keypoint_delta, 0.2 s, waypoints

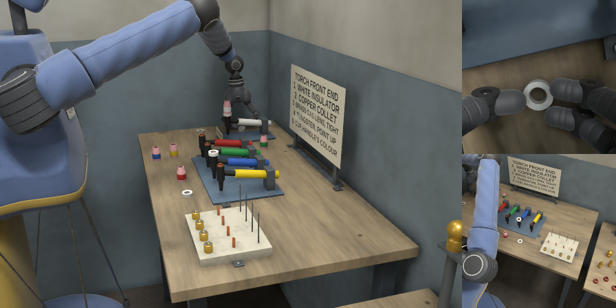R 29 603 1789, 9 99 -8, -99 9 4, 20, tips 0 -24 159, 15 19 160, -15 17 161. Base. Camera 611, -1 37 93, 100 2 0

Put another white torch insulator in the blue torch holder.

R499490500487501501517499499t500508497i500494498m500494498 B500501500
